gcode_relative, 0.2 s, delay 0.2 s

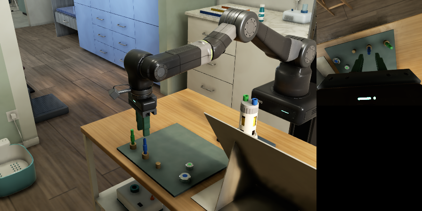R 818 -41 119, 0 0 -100, -17 -99 0, 33. Base. Camera 1340 752 680, -53 -72 -45, -80 60 -3

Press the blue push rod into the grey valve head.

G91 G1 X-1.0 Y0.2 Z-22.0
